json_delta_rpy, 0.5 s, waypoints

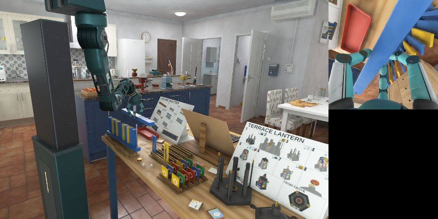R 478 186 195, 0 6 -100, -97 24 1, 41, tips 0 -40 152, 19 11 151, -21 12 150. Base. Camera -419 -825 589, 75 62 -25, 64 -77 2

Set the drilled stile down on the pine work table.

{"arm": {"position": {"x": -0.6, "y": 0.1, "z": -116.7}, "rotation": {"roll": 0.0, "pitch": -0.6, "yaw": -0.1}, "grip": 0.17, "thumb": {"thumb_x": 0.0, "thumb_y": 18.9, "thumb_z": -5.9}, "index": {"index_x": -7.0, "index_y": -13.0, "index_z": -5.0}, "middle": {"middle_x": -1.9, "middle_y": -9.0, "middle_z": -1.0}}, "base": {"forward": 0.1, "left": 0.0, "turn_left": 0.0}}
